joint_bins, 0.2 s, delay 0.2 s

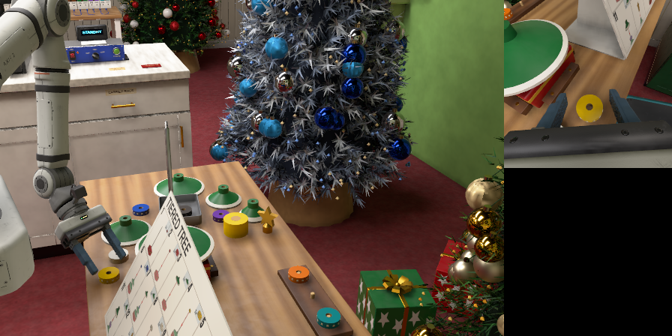R joints -47 65 130 -74 45 20, 331 71 766, 24 -73 -64, -95 -31 -1, 64. Torso joints 572. Camera 83 -911 1429, 49 77 -41, 84 -54 0

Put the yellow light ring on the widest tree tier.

128 134 124 125 127 131 149 128
